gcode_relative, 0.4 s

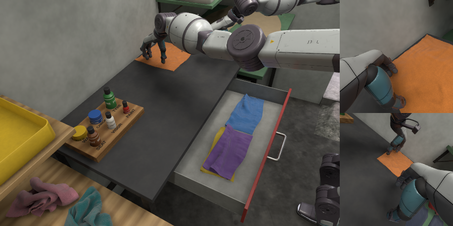R 759 -200 928, -1 0 -100, 99 15 -1, 75, tips 21 10 154, 30 106 155, 6 106 155. L 1033 -59 888, -1 -1 -100, -99 14 1, 76, tips 21 -10 153, 30 -106 155, 6 -107 154. Base. Camera 352 871 1560, 41 -61 -68, -86 -50 -7

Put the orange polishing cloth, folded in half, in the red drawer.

T1 G91 G1 X3.0 Y-0.7 Z-0.5 A0.0 B0.0 C0.0 S75.7
T2 G91 G1 X1.9 Y-0.5 Z-2.9 A0.0 B0.0 C0.0 S76.1
